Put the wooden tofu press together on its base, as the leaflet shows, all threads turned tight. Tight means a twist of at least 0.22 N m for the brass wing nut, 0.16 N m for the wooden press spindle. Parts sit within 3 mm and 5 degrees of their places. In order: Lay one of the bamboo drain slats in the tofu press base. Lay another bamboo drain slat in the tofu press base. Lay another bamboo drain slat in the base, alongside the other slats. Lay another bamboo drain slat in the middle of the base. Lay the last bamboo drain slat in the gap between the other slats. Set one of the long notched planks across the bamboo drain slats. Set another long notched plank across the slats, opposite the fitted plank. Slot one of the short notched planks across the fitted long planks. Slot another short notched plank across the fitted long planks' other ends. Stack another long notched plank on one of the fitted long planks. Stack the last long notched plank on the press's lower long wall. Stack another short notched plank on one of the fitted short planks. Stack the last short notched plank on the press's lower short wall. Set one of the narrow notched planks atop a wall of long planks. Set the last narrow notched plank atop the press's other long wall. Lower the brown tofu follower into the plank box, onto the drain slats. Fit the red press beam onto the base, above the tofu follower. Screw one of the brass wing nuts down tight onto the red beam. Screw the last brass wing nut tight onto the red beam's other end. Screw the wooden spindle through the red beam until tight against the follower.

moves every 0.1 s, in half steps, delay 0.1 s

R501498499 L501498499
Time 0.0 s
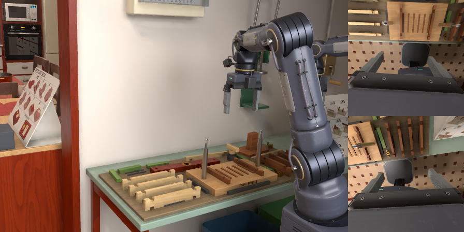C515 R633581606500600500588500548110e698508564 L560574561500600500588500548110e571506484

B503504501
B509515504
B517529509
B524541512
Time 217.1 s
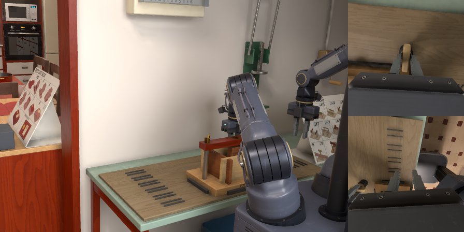C515 R630609611500600500568500427031e666506557 L569634635500600500585500553015e559554560

hold
hold
L499478497
L500452496
L500416496
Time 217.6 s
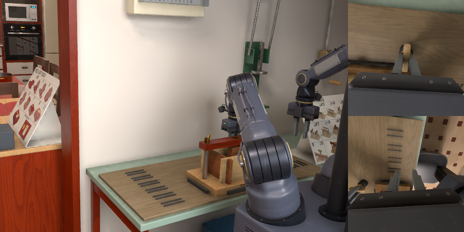C515 R630609611500600500568500427031e666506557 L569630635500600500585500553015e559552559

L501394491
L497378482500498500500
L494382465
L490386441500496500500
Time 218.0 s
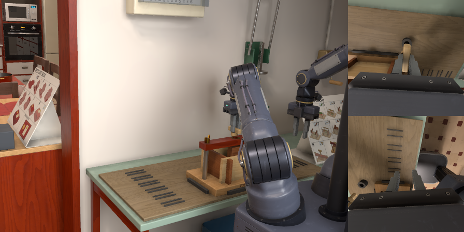C515 R630609611500600500568500427031e666506557 L568607632500600500584500554015e559541554

L486402418
L483426397498496499500
L482446379498494499500
L480464368498492499500
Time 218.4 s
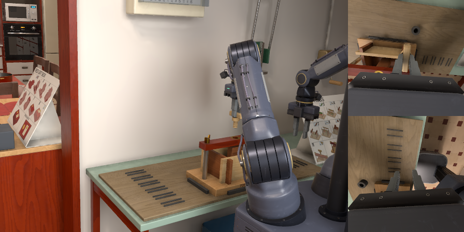C515 R630609611500600500568500427031e666506557 L565591613500600501583500556015e553521535

L481474367500494500500
L482480379498494499500
L483488399497494501500
L488504433
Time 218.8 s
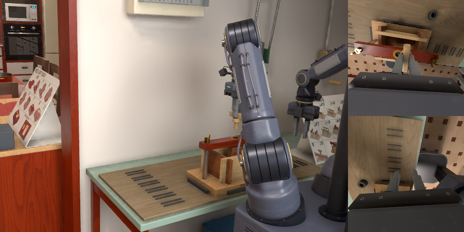C515 R630609611500600500568500427031e666506557 L562586588500600501580499560015e547509513

L495518466
L499522487
L498518496
hold
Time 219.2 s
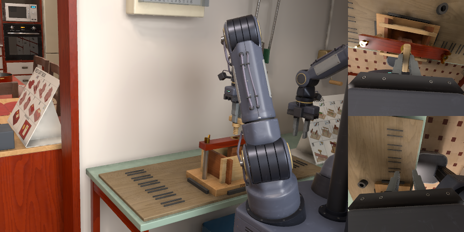C515 R630609611500600500568500427031e666506557 L561590584500600500580500560015e546509511

L499502497
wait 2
L501500498
L502500497
L503502495502500501500
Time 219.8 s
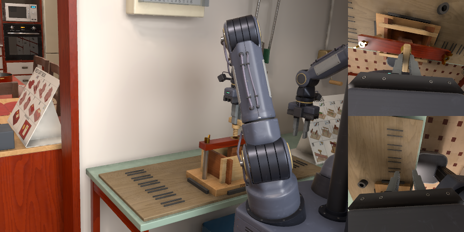C515 R630609611500600500568500427031e666506557 L561591584500600500580500560015e546509511

L502504497
L499506497
L499510497
L499510497
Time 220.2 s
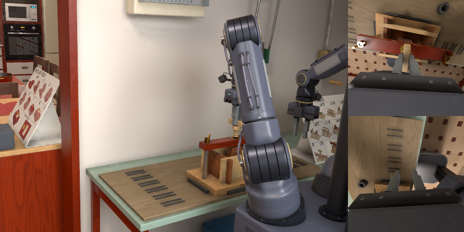C515 R630609611500600500568500427031e666506557 L561592584499600500580500560015e546509511

L499510497
L499498497
hold
hold
hold
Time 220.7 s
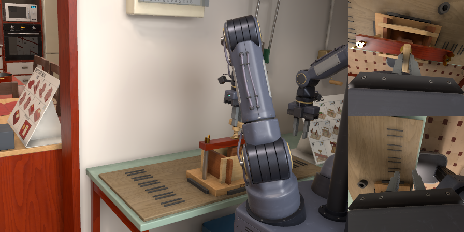C515 R630609611500600500568500427031e666506557 L561593584500600500580500560015e546509511

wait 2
L499498497500542500500
L499500497500582500500
L499500497500602500500
L501500498500604500500
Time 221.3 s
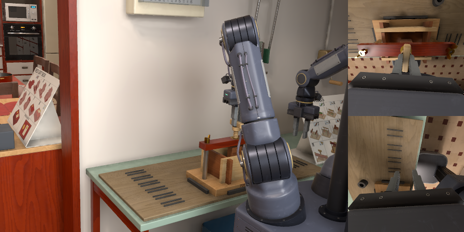C515 R630609611500600500568500427031e666506557 L561593584500600500596500528015e543510511

L501500498500606500500
L501500498500606500500
L501500498500604500500
L501500498500604500500
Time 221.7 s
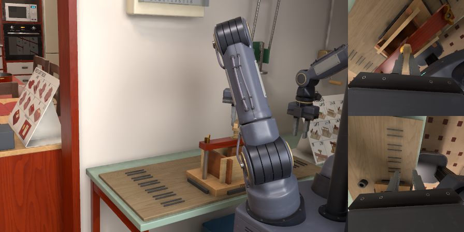C515 R630609611500600500568500427031e666506557 L561593584500600500584500446015e539511512

L501500498499604502500
L501500498499606502500
L501500498501604503500
L501500498501604503500
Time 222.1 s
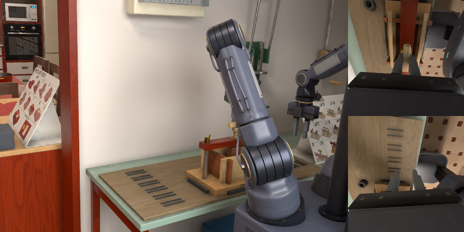C515 R630609611500600500568500427031e666506557 L561593584500600500525500403015e534513513

L501500498501604503500
L501500498501604503500
L502500497501606503500
L502500497502604501500
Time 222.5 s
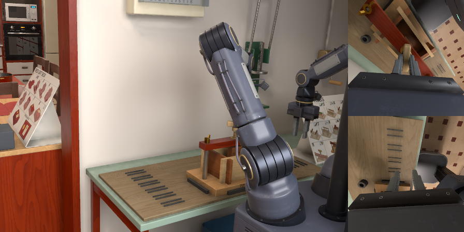C515 R630609611500600500568500427031e666506557 L561593584500600500462500408015e530516514

L502500497502606501500
L502500497502600501500
L502498497502564501500
L502498497502526501500
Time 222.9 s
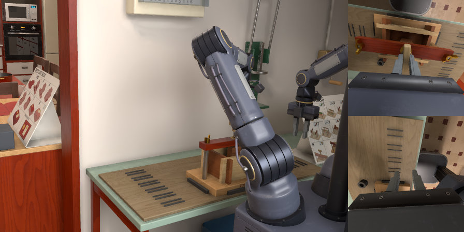C515 R630609611500600500568500427031e666506557 L561593584500600500411500455015e526519516

hold
hold
L502498497502498501540
L503498492502494501540
L505498477502474501540
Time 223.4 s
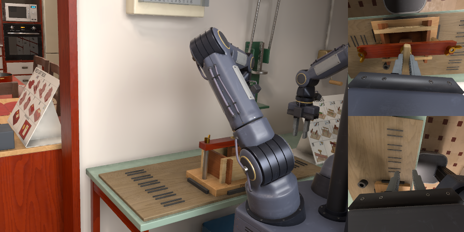C515 R630609611500600500568500427031e666506557 L561593584500600500409500459015e526519516

L508496458502450501540
L506494447502438501534
L500494443502436501500
L488496445500436500500
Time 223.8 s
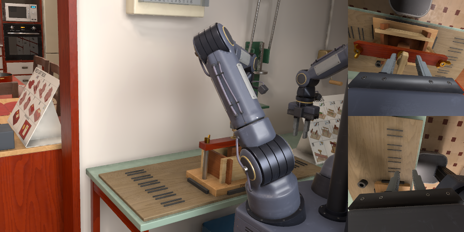C515 R630609610500600500568500427031e666506557 L562593575499600501431500427060e529514506

L475498453500436500500
L464500475500436500500
L462502500500436500500
L469502523500436500500
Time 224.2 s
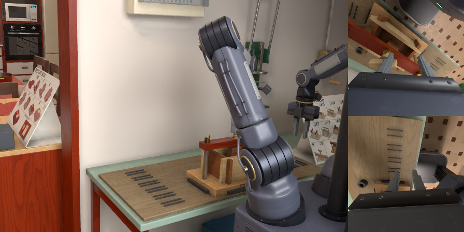C515 R630609610500600500568500427031e666506557 L556593569499600501472501404060e530511499

L483500539500438500500
L508500550500436500500
L534500555501434498500
L557500544503438499500
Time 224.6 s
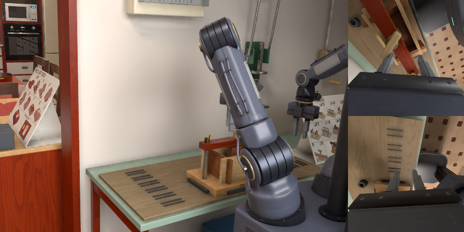C515 R630609611500600500568500427031e666506557 L556593578500600500512500401060e532512508

L570500528502438501500
L576500508500436500500
L573502490501436498500
L553502470501438498500
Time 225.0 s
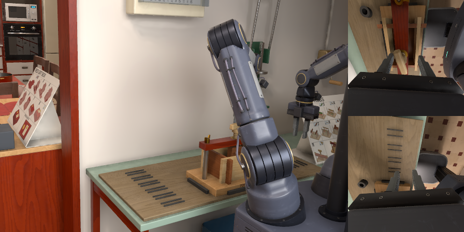C515 R630609611500600500568500427031e666506557 L569593583499600500554501416060e540512514

L532502457500438500500
L505500456500436500500
L484500461501436498500
L464500479501436498500
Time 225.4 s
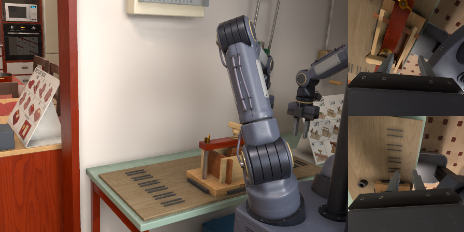C515 R630609611500600500568500427031e666506557 L575594575499600501586501448060e543508507

L450500501500436500500
L450500530500436500500
L458500554500436500500
L472500570500436500500
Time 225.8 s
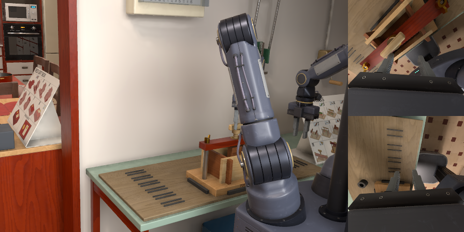C515 R630609611500600500568500427031e666506557 L566594578500600501600501492060e543509509

L489500573500438500500
L514500568503438499500
L533500556503438499500
L544502531502438501500
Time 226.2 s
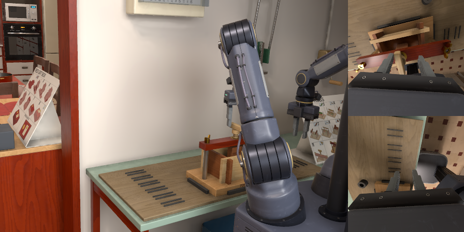C515 R630609611500600500568500427031e666506557 L566595594500600500591500542060e548513521

L546502506500438500500
L541500484501436498500
L527500469501436498500
L502500456502436501500
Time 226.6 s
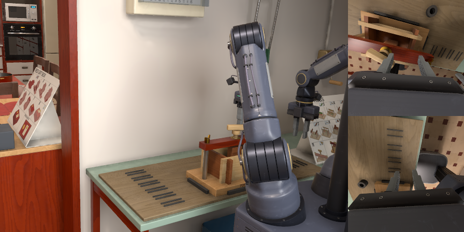C515 R630609611500600500568500427031e666506557 L574595593500600501564500577060e554512521

L476502449500436500500
L448500462501438498500
L429500481501438498500
L420500499500436500500
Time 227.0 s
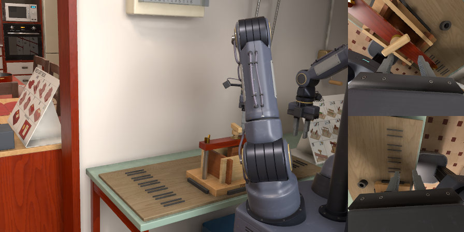C515 R630609611500600500568500427031e666506557 L565596586500600501523499597060e553508513

L420500511499436502500
L434500529500436500500
L458500544500438500500
L487500546500438500500
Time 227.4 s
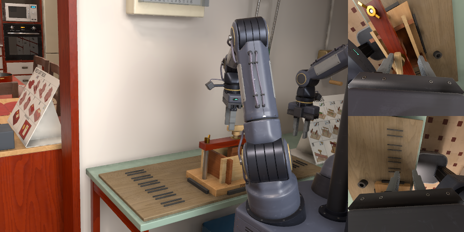C515 R630609611500600500568500427031e666506557 L553596590500600501482499598060e552510517

L512500541502436501500
L532500525502436501500
L540500511502442501500
L544502487500464500500
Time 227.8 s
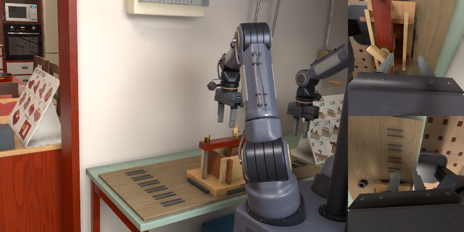C515 R630609611500600500568500427031e666506557 L557596598499600500437499578060e559512523

L541502469501486498500
L528500471
L511498486500500500500
L500498496
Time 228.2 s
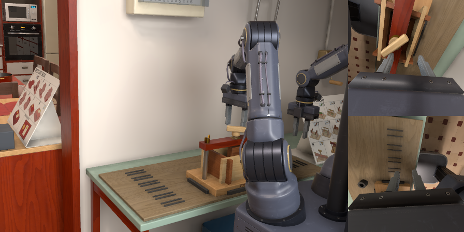C515 R630609610500600500568500427031e666506557 L562597594500600501432499574060e561510520

hold
L500500493
L500500474
L497500453
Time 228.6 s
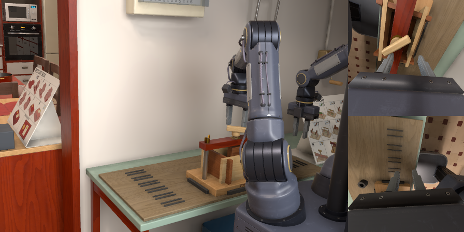C515 R630609611500600500568500427031e666506557 L562597593499600501432499574060e561510518

L482500446
L465500454
L447502471
L440502490
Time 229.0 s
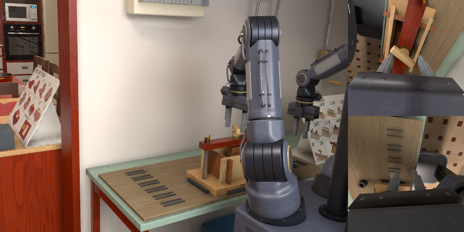C515 R630609611500600500568500427031e666506557 L557597584499600501432499574060e557507511

L444500517
L461500539
L486500552
L513500554
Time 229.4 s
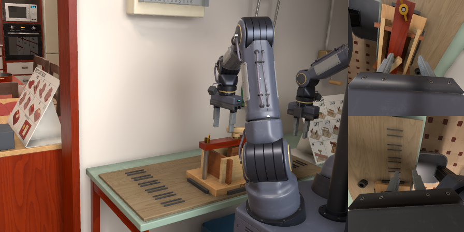C515 R630609611500600500568500427031e666506557 L548597589500600500432500574060e555510517

L535500546
L546500536e514514530
L554500513
L556502486
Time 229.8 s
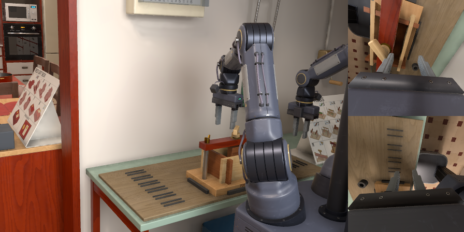C515 R630609611500600500568500427031e666506557 L555598598499600500432499574060e559512523

L546500461
L527500446
L498500444
L473502450
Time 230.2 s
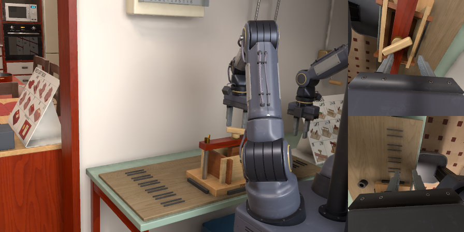C515 R630609611500600500568500427031e666506557 L563598589499600501432499574060e560509516

L455502459
L452500472
L466500483
hold
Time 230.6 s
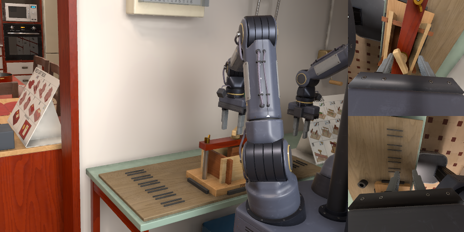C515 R630609611500600500568500427031e666506557 L554599583500600501432499573060e556507511

hold
hold
L513500501
L527502503
